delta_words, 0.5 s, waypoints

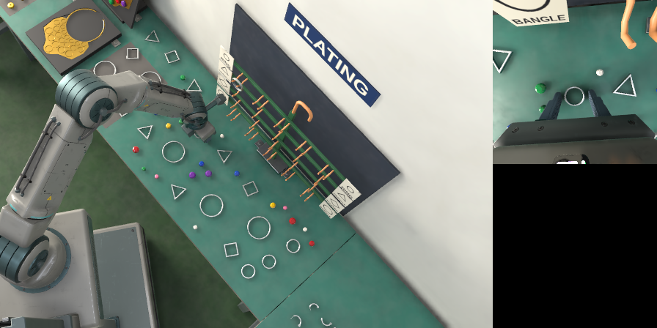R -4 1470 566, 11 99 9, 67 -1 -74, 53. Base. Camera 1485, 9 95 30, 100 -9 0

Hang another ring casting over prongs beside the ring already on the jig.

R down 1 tipaway 0 close 20 B500500500
